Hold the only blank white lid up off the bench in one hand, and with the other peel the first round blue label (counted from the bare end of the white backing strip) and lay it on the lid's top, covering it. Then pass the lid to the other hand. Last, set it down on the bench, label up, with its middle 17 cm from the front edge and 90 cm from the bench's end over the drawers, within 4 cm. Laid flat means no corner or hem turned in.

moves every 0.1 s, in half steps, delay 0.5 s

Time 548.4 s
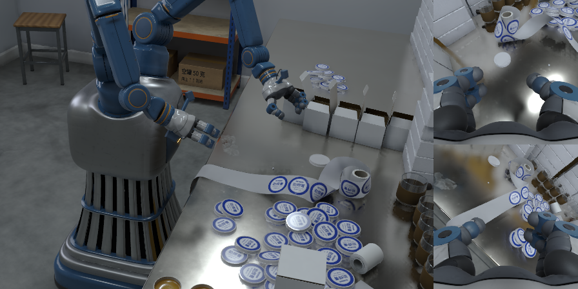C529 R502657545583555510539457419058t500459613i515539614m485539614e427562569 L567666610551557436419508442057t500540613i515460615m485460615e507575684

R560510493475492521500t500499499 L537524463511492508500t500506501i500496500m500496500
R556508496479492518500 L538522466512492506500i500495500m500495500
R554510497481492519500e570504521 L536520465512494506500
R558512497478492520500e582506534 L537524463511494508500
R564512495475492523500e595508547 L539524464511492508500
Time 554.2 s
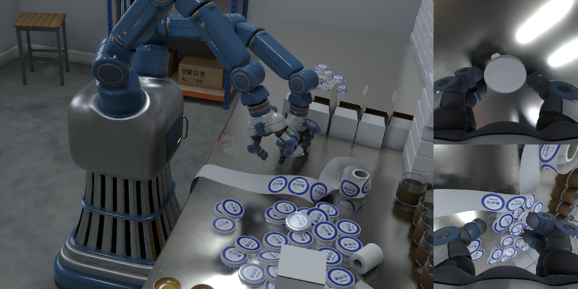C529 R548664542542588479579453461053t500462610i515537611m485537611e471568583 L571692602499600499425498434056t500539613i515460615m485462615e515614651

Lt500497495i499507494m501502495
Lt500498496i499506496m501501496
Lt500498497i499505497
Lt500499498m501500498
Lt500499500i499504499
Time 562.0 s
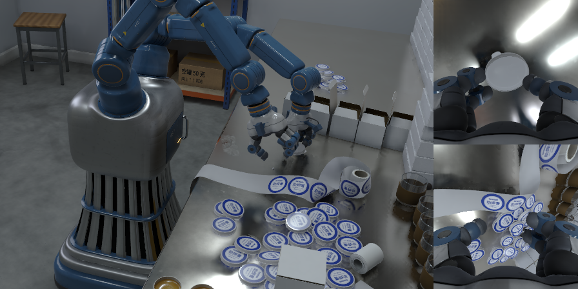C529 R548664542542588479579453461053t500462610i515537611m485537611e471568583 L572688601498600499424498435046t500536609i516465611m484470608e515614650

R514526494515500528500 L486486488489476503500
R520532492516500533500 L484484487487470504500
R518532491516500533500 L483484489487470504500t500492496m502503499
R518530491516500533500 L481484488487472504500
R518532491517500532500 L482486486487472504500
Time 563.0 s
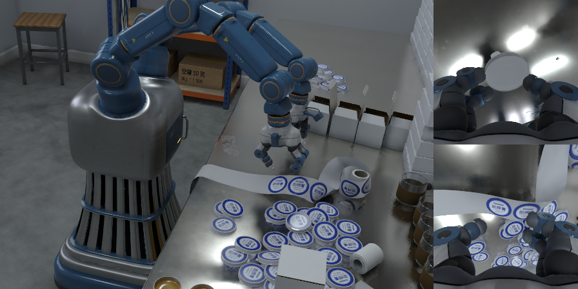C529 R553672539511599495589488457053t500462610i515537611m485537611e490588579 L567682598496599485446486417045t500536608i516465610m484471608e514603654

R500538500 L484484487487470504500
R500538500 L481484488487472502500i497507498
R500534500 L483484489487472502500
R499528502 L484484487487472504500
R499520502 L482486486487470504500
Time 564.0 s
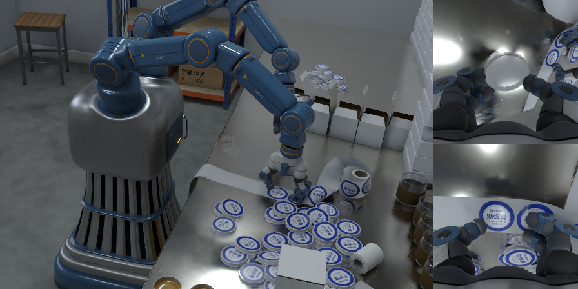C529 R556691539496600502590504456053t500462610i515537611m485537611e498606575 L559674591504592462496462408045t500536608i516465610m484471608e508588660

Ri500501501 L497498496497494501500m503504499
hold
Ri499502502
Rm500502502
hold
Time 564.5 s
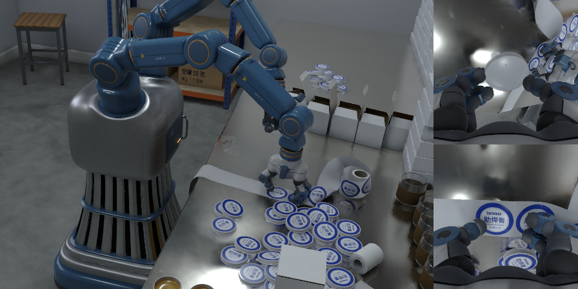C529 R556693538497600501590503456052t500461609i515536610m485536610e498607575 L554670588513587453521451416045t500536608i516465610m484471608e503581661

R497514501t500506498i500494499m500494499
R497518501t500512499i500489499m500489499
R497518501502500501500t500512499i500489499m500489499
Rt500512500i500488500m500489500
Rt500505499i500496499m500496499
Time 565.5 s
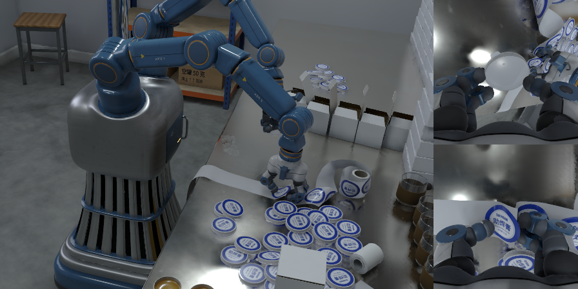C529 R556693538498600502590503456026t500475607i515524609m485524609e498607575 L554670588514587452524450417045t500536608i516465610m484471609e502581661

Rt500504498i500497499m500497499
Rt500496505i500503504m500503504
Rt500502500i500499501m500499501
Rt500508495i500494497m500494497
Rt500496504i500503503m500503503
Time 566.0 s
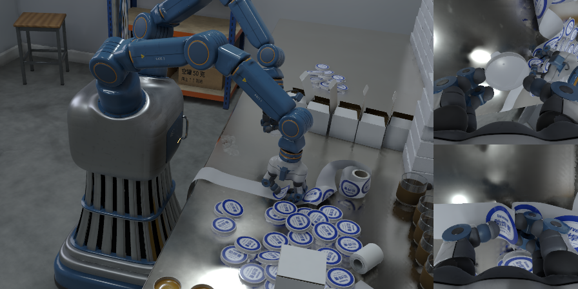C529 R556694538498600501590502456011t500483603i515517605m485517606e498607575 L554670588514587452524450417045t500536608i515465610m484471609e502581661

Rt500494504
Rt500493505i500507505m500507505
Rt500494503i500507504m500507504
Rt500495503i500506503
Rt500495503m500505503
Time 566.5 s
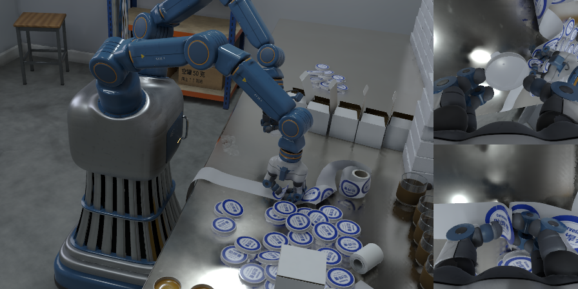C529 R556694538498600501590502456007t500486603i515515606m485515606e498607575 L554670588514587452524450417045t500536608i515465610m484471609e502580661

Rt500495503
hold
Rt500495503
Rt500497503i500502502m500502502
R496512500500500500500t500503501i500496500m500496500
R496510500497500496500i500495500m500495500
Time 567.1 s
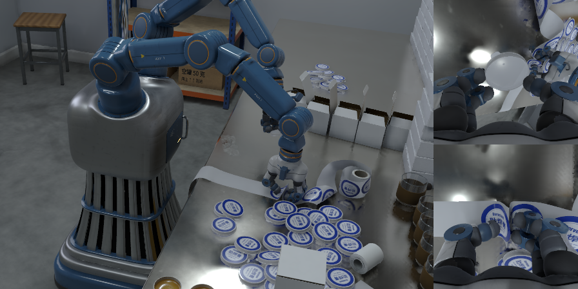C529 R556693538498600501590502456017t500480607i515520609m485520609e498607575 L554670588514587452524450417045t500536608i515465610m484471609e502581661

R497508501t500504501i500494500m500494500
Rt500503501i500495500m500495500
Rt500503501i500494501m500494502
Rt500503501i500494502m500494502 Li498506499m505504498
Rt500503502i500494502m500494502
Rt500504501i500494501m500495501
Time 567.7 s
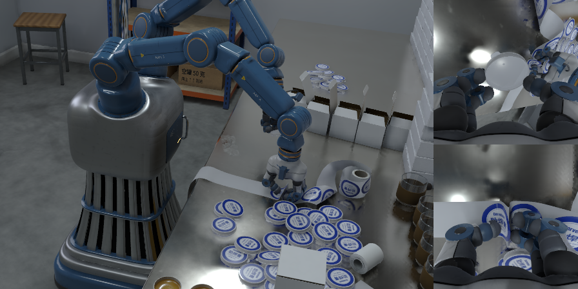C529 R556693539500600500590500456011t500483607i515517610m485516610e497605575 L554670588514587452524450417045t500536608i515465610m484471609e502581661

Rt500504500m500496500
Rt500499500m500501501
Rt500502499i500500501m500500501
Rt500504498i500499499m500499499
hold
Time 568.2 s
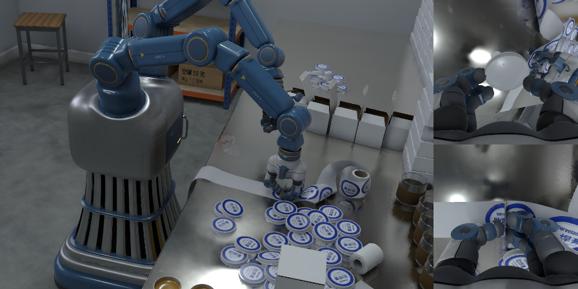C529 R556693539500600500590500456000t500487608i515509611m485509611e497605576 L554670588514587452524450417046t500536608i515464610m484471609e502580661

hold
hold
hold
hold
Lm504505497
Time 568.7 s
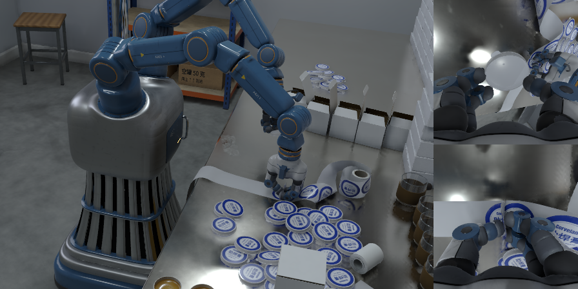C529 R556693538500600500590500456000t500488608i515508611m485508611e497605576 L554670588514587452524450417046t500536608i516464610m484471609e502581661

R496508500500500500500
R495504502497500496500
R491500504497498494500
R483498507496496491500
R474498511496496491500
R464496517496494491500
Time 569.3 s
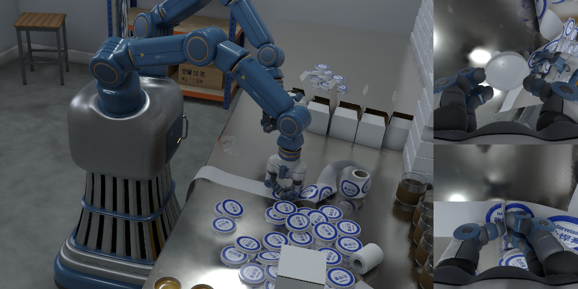C529 R556693539500600500590500456000t500488608i515508611m485508611e497605576 L554670588514587452524450417046t500536608i516464610m484471609e502581661

R458496521496490491500
R455496522496490491500
R454498523497490492500
R454498523497490492500
R453498521497490492500
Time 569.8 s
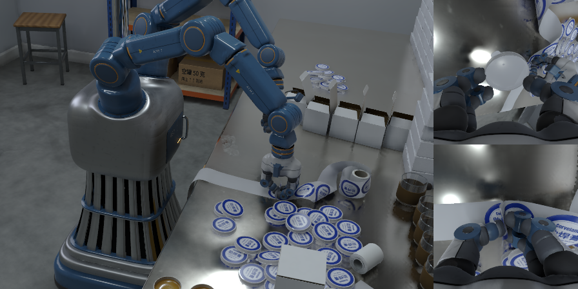C529 R553693540506600497591493458000t500489608i515508611m485509611e494597577 L554670587514587452524450417046t500536608i516464610m484471608e502581661

R453498521499492493500
R453500521498492495500
R454500519498492495500
R454500519498492495500
R452500518498492495500
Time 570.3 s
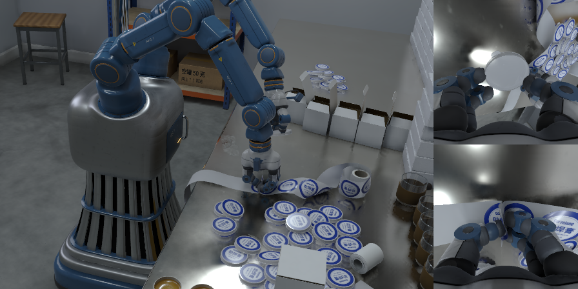C529 R539692546516599494593483468000t500489608i515508611m485508611e483582577 L554670587514587452524450417046t500536608i516464610m484471608e502581661

R458500516498492495500
R466500514500494496500
R472502510501496498500
R480504508
R488504505
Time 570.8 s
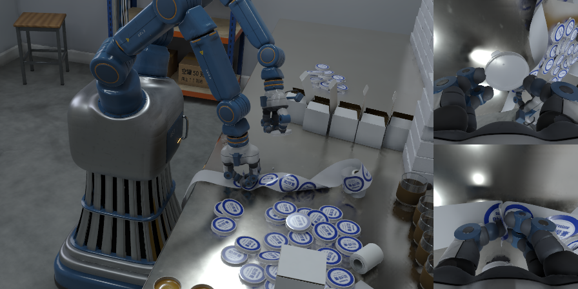C529 R526692552522597494594477476000t500489608i515508611m485508611e474575575 L554670587514587452524450417046t500536608i516464610m484471608e502581661

R495502502
R497502501500500500500
hold
hold
hold
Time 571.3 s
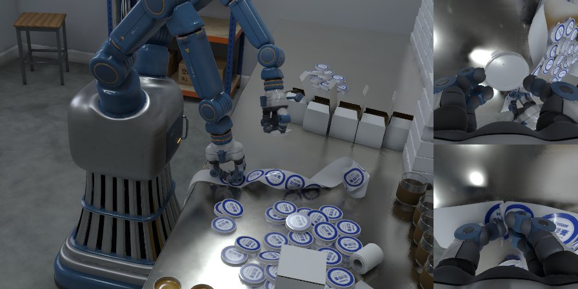C529 R519693555525597495595474480000t500490608i515508611m485508611e470573573 L554670587514587452524450417046t500536608i516464610m484471608e502580661

hold
hold
hold
hold
hold
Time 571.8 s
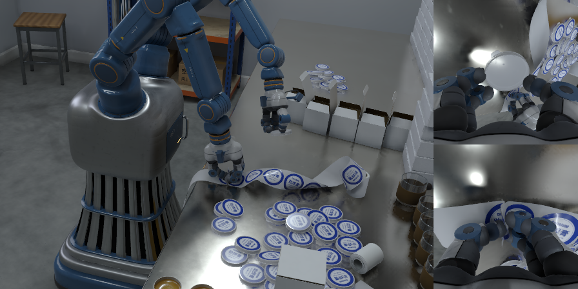C529 R518693555525597495595474480000t500490608i515508611m485508611e470573573 L554670588514587452524450417046t500536608i516464610m484471608e502580661

L494496463498502499500
L489492426496504498500
L486492411496506500500
L488492415494506499500
Rm500498499 L487492417495508497500
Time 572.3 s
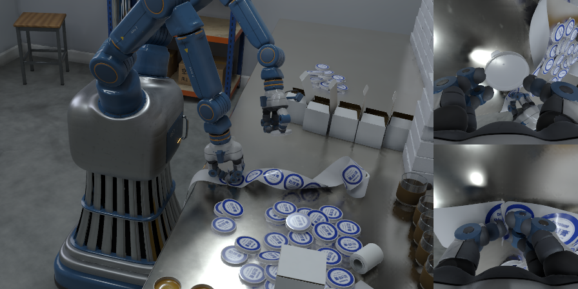C529 R518693555525597495595474480000t500490608i515508611m485508611e470573573 L554670588514587452524450417046t500536608i516464610m484471608e502581661

L487492417495508497500
L488494415494506499500
L489496417494504499500
L489504426496504500500
L492514437
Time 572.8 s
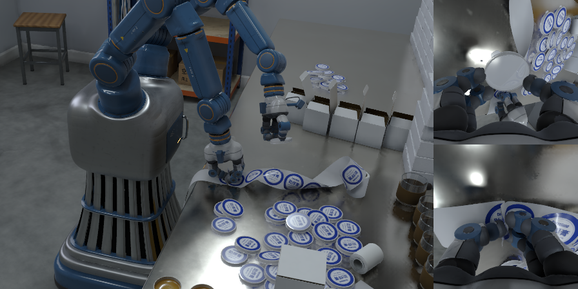C529 R518693555525597495595474480000t500490607i515508611m485508611e470573573 L552668568512585448520447418045t500536608i516464610m484471608e500589648

L495526454498502499500
L495536470
L498540486
L500542496
L500542500i500509497m500504499
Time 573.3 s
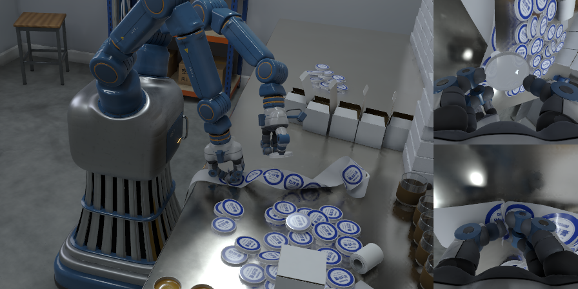C529 R518693555525597495595474480000t500490607i515508611m485508611e470573573 L549667548510583445515444419045t500536608i516464610m484471608e498603638

L500540500
L500536500
L502530501
L500522500
L500516500
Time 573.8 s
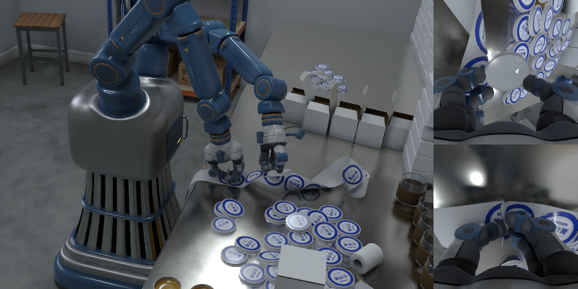C529 R518693555525597495595474480000t500490607i515508611m485508611e470573573 L548678541510582444514443419045t500536608i516464610m484471608e499617632

L500512500
L500510500
L500506500
hold
hold
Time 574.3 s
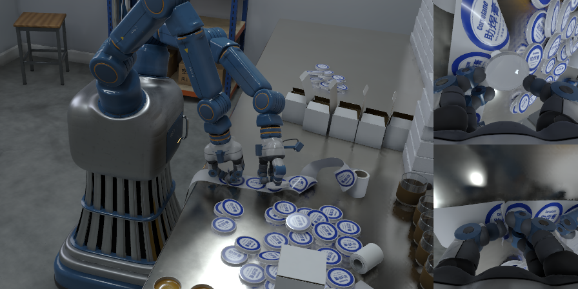C529 R518693555525597495595474480000t500490607i515508611m485508611e470573573 L549686541510582444514443419045t500536608i517465610m483472608e499622632

hold
hold
R498504499t500500499i500499499m500499499
Rt500498500i500502499m500502499
R497504501t500497501i500503499m500503499
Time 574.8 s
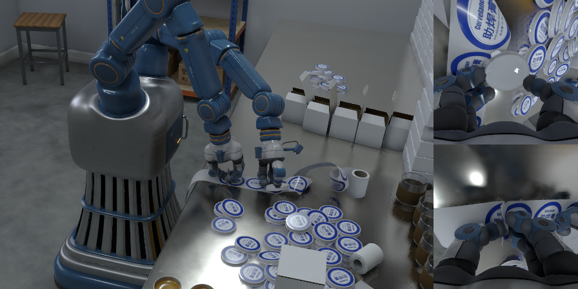C529 R518693555525597495595474480000t500490607i515508611m485508611e470573573 L549688541510582444514443419044t500536608i517465610m483473608e499623632

R495504502t500497501m500503499
R490504502t500496502i500503499m500503499
R487502502t500495502
R486502502i501501499
R486504502t500495503 L500506500
R486504502i501498498
R489504503t500495503i500496497m500498498
Rt500495504i500495497m500497498
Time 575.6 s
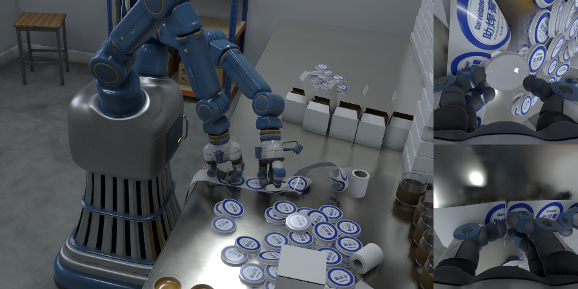C529 R517693555525597495594474480000t500489606i515512611m485512611e470573573 L549688541510582444514443419044t500536608i517465610m483473608e499623632

Ri500494497m500496498
Rt500495504i500493496m500495498
Ri500493496
Rt500495504i500493495m500495497
Ri500493495m500495497
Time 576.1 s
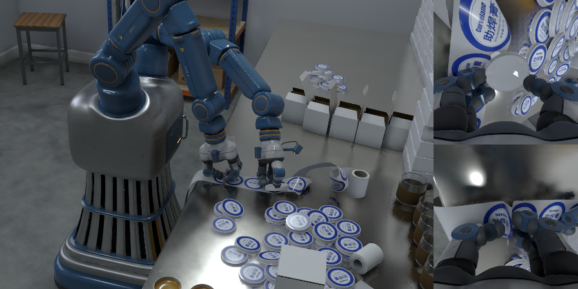C529 R515693555526596495594474480005t500487606i515516612m485515611e468572573 L548688541510582444515443419044t500536608i515465610m482473608e499623632

R496506500
Rt500495504i500495497
hold
Rt500495504i500496498
hold
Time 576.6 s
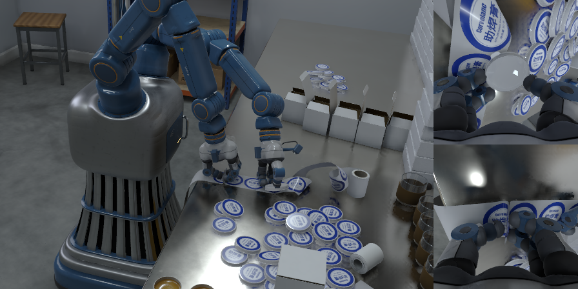C529 R515693556526597495594474480003t500487607i515513610m485512610e468572573 L548688541510582444515443419045t500536608i515465610m482473608e499623631

Rt500495505
Ri500497498m500498499
Rt500494505
hold
Ri501497498
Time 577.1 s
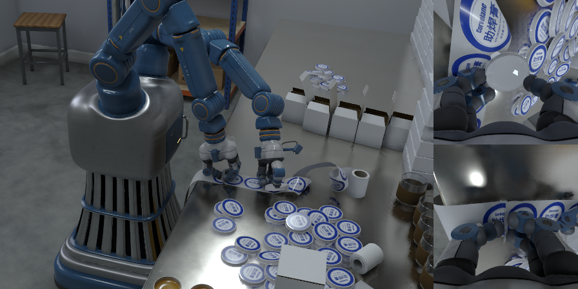C529 R515693556526596495594474480002t500487607i515511609m485511610e468572573 L548688541510582444515443419045t500536608i515465610m482473608e499623632

hold
Ri501497499m500499499
hold
Rt500493504i500498499
hold
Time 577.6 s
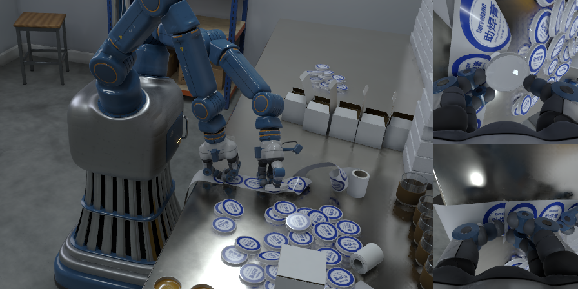C529 R515692556526597495594474480001t500487608i515511610m485511610e468572573 L548688541510582444515443419045t500536608i515465610m482473608e499623632

R496508500m500499500
R491508500
R487508502
R485508503i501498498m500500499
R485508503t500493504m500500499
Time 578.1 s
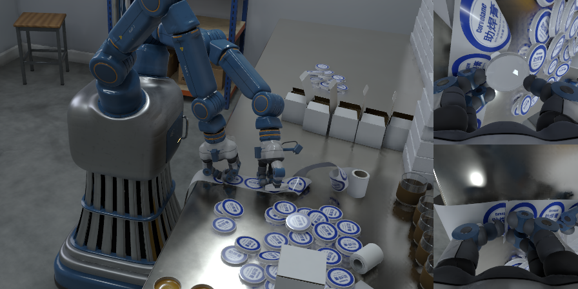C529 R515692556526597495594474480001t500487608i515511610m485511610e468572573 L548688541510582444515443419045t500536608i515465610m482473608e499623632

R485508503
R486508502i501496496
hold
hold
Ri501495496m500499500
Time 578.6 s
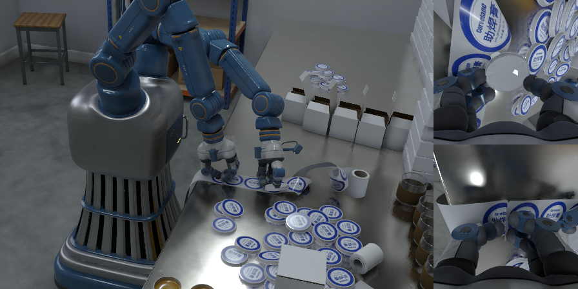C529 R513692556526596495594474480003t500487608i515513612m485512610e467571573 L548688541510582444515443419045t500536608i515465610m482473608e499623632

hold
Ri500496497
hold
hold
Ri499497499
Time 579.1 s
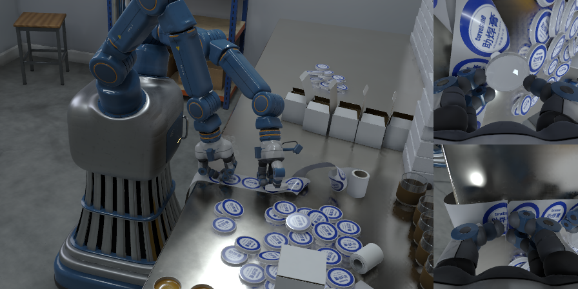C529 R512693556526596495594474480003t500486608i515513610m485512610e466571573 L548688541510582444515443419045t500536608i515465610m482473608e499623632

hold
Rt500493505
Ri499497499
hold
hold
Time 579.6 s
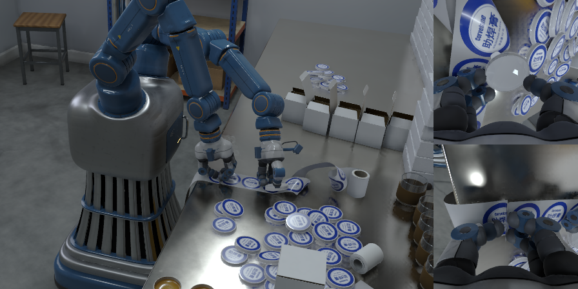C529 R512692556526596495594474480002t500486608i516511609m485512610e466571573 L548688541510582444515443419045t500536608i515465610m482473608e499623632

Ri499498500
Rt500503502i499495501m500495501
R496506500t500505500
Rt500505500m500495500
R497506501t500506499i500501500m500499500
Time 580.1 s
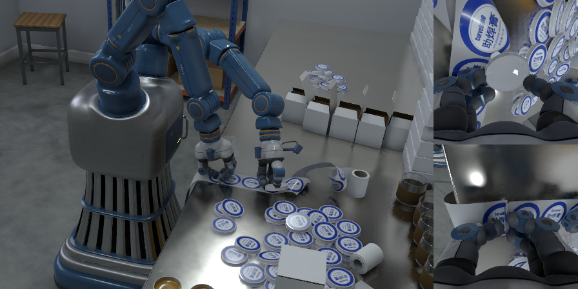C529 R512692556526596495594474480002t500486608i516511610m485512610e466571573 L548688541510582444515443419045t500536608i515465610m482473608e499623632

Rt500506499
Rt500504497i500497499m500497499
Rt500508491i500491494m500491494
Rt500513486i500485490m500486490
Rt500513485i500485488m500485488
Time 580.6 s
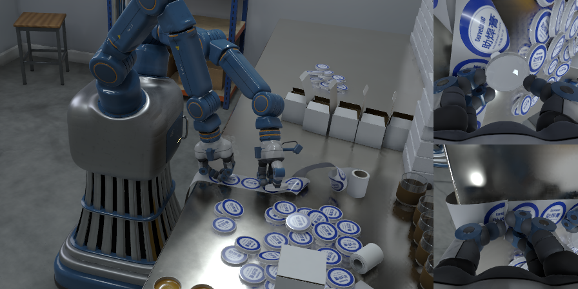C529 R511692556526597495594474480000t500490609i515509612m485509612e466571573 L548688541510582444515443419045t500536608i515465610m482473608e499623632

Rt500512487
hold
hold
hold
hold
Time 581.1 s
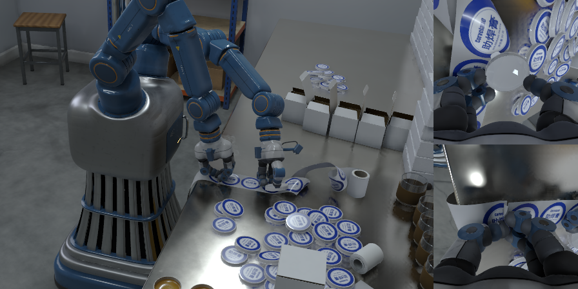C529 R512693556526596495594474480000t500494607i515508611m485508611e466571573 L548688541510582444515443419044t500536608i515465610m482473608e499623632

hold
hold
hold
hold
hold
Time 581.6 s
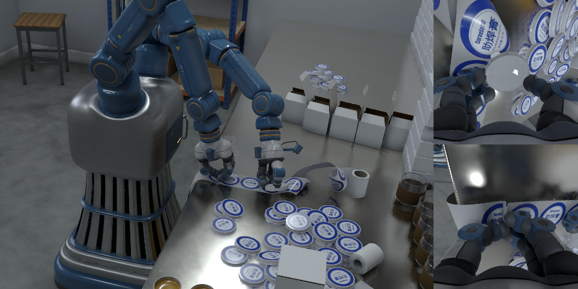C529 R512693556526596495594474480000t500494606i515508611m485508611e466571573 L548688541510582444515443419044t500536608i515465610m482473608e499623632

hold
hold
hold
hold
R498498499500498500500
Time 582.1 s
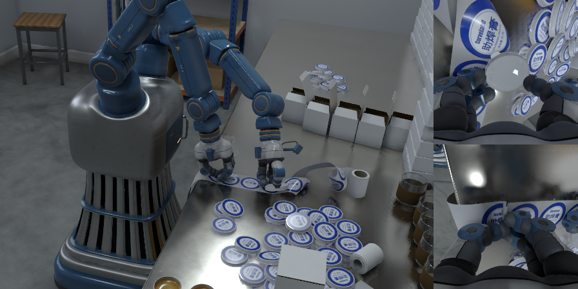C529 R512693556526596495594474480000t500494606i515508611m485508611e466571573 L548688541510582444515443419044t500536608i515465610m482473608e499623632

R500494500500498496500 L500508500
R498490499498496490500 L500510500
R496486498497496485500
R493484496495496479500
R489484494495496475500
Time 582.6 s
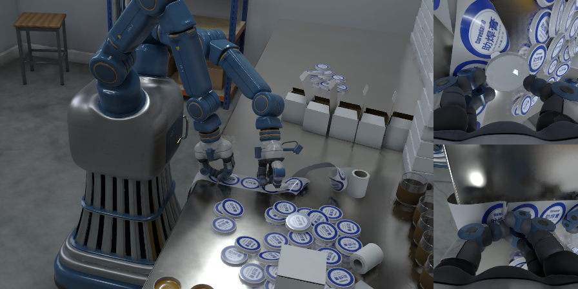C529 R512693556526596495594474480000t500494606i515508611m485508611e466571573 L548688541510582444515443419044t500536608i515465609m482473608e499623632

R481482493496494473500
R476480490496492473500
R473480491496492473500 L503508499
R475480491496492473500
R482486495498494483500e451508481
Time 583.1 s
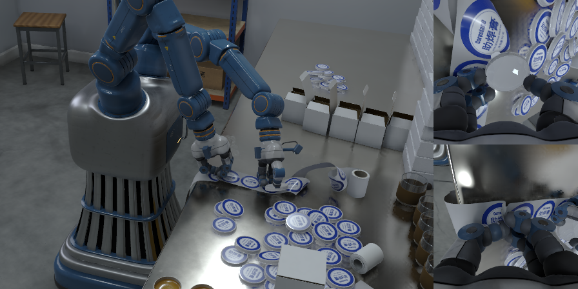C529 R511689556541591493590458485000t500494606i515508611m485508611e456570566 L548688541510582444515443419044t500536608i515466609m483473608e499623631

R491494500499498493500
hold
hold
hold
hold
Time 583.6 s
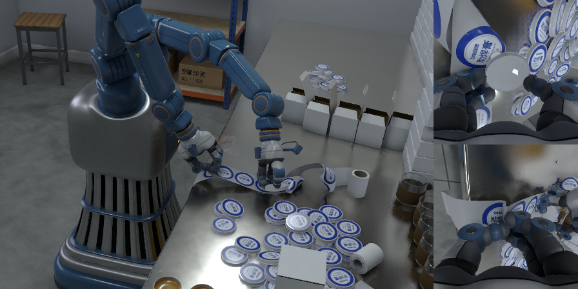C529 R505685553560580494579439492000t500494606i515508611m485508611e439571558 L548688541510583444515443419044t500536608i515465609m482473608e499623631

hold
hold
hold
hold
hold
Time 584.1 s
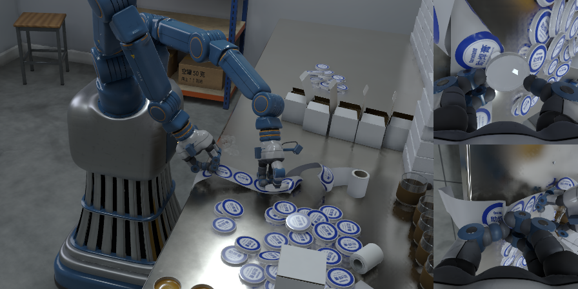C529 R505684554561579493578439492000t500494606i515508611m485508611e438572558 L548688541510582444515443419044t500536608i515466609m482473608e499623631

hold
hold
hold
hold
hold
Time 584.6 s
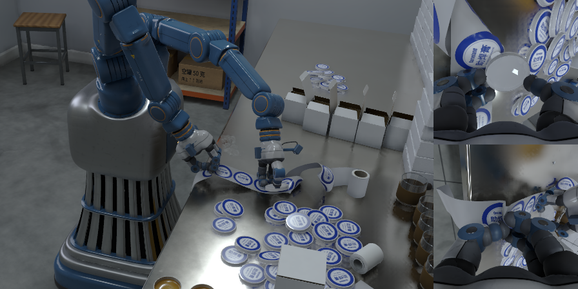C529 R505684554561579493578439492000t500494606i515508611m485508611e438572558 L548688541510582444515443419044t500536608i515466609m482473608e499623631

hold
hold
hold
hold
hold
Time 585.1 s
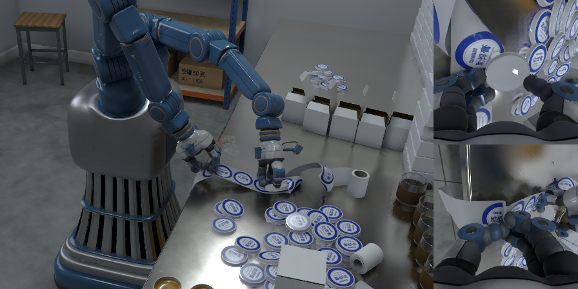C529 R505684554561579493578439492000t500494606i515508611m485508611e438572558 L548688541510582444515443419044t500536608i515466609m482473608e499623631

R499504488502492510500 L502510501499502497500
R499508479501486521500 L500512500499502493500
R498510474500486525500 L500512500500500491500
R500510475501486523500 L499514502500500491500
R500510475501486523500 L500514500499502493500
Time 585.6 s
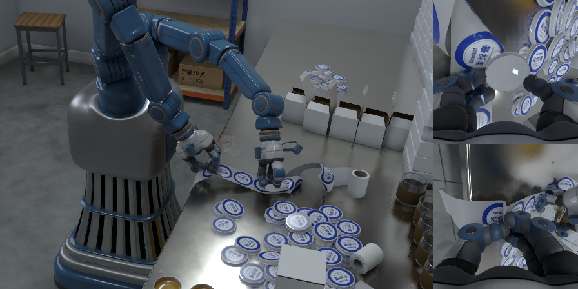C529 R505684554561579493578439492000t500494606i515508611m485508611e438572558 L548688541510582444515443419044t500536608i515466609m482473608e499623631

R499510477500486522500 L500514500501502494500
R499512481499488520500 L502514501
R499512484500490518500
R498512486498492517500 L504514502498500499500
R498512486498492517500
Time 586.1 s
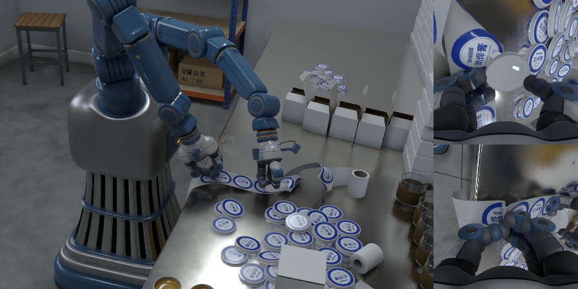C529 R505687548546589501589454501000t500494606i515508611m485508611e438573556 L548688541516582445511443419044t500537608i515466609m483473608e497620631

R498514490500494513500
R497514492500496509500
R498512495
R498512499499500502500
hold
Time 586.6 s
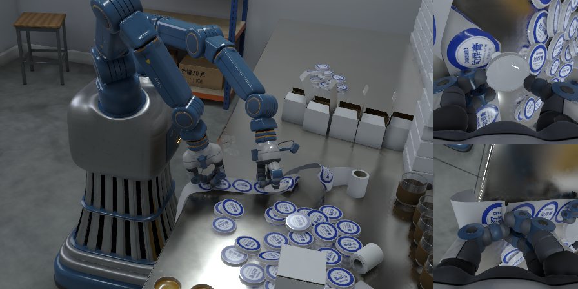C529 R505690544529596503595470511000t500494606i515508611m485508611e442577553 L548689541518582446510443418044t500537608i515466609m482474608e496619630

Rt500512488
hold
hold
hold
hold
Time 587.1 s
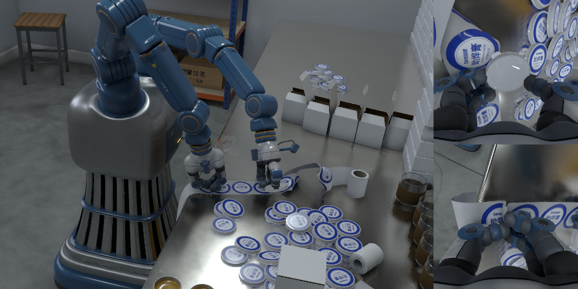C529 R505693542524597504596476514000t500494606i515508611m485508611e446579552 L548689541518582446510443418044t500537608i515466609m482474608e496619630

hold
hold
hold
hold
hold
